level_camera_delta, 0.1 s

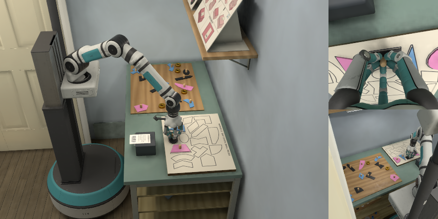R 40 1313 1499, 0 100 0, 85 0 52, 19, tips 0 -18 146, 17 -5 147, 10 14 146, -10 14 147, -17 -5 147. Base. Camera 1353, 0 60 80, 100 1 0

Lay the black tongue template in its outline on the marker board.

R500500500500500500515t500494500i507498500m504506500r496506500l493497500 B500500500
